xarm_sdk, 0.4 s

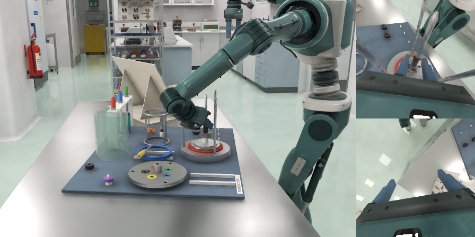R 407 -88 378, 0 0 -100, 0 100 0, 110. L 276 505 117, -13 -83 -55, -99 15 -1, 32. Base. Camera -219 1592 474, 46 -84 -27, -88 -48 0
right.set_servo_cartesian([407.2, -88.3, 378.0, 180.0, 0.0, 179.9])
right.set_gripper_position(850)
left.set_servo_cartesian([276.2, 504.8, 116.6, -179.3, -56.8, -99.4])
left.set_gripper_position(249)
base.move(0.0, 0.0, 0.0)

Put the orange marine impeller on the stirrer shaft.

left.set_servo_cartesian([276.1, 504.7, 128.6, -179.3, -56.8, -99.4])
left.set_gripper_position(248)
